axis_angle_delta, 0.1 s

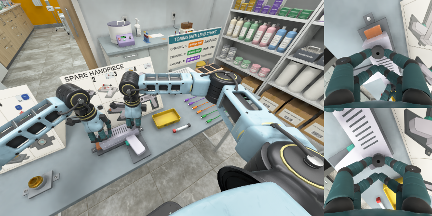R 484 -99 78, 3 7 -100, 88 -47 0, 20, tips 19 -17 131, 19 19 131, -19 7 127, -19 -5 127. L 486 36 82, -3 -8 -100, 93 -38 1, 19, tips 18 17 131, 19 -18 131, -19 -6 127, -19 6 127. Base. Camera 125 -40 535, 61 -34 -72, -49 -87 0

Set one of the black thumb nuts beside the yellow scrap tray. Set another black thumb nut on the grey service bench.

right position: 1.2 -0.3 -0.1; rotation: 0.03 -0.01 1.00 35.0; gripper: 0.5; thumb: 0.0 1.4 -0.5; index: 0.0 -2.1 -0.8; middle: 0.0 -0.8 -0.4; ring: 0.0 0.8 -0.4
left position: 1.1 -0.1 -0.1; rotation: -0.01 0.01 1.00 34.5; gripper: 0.4; thumb: 0.0 -1.3 -0.6; index: 0.0 2.1 -0.9; middle: 0.0 0.8 -0.5; ring: 0.0 -0.8 -0.4
base: 0.0 0.0 0.0
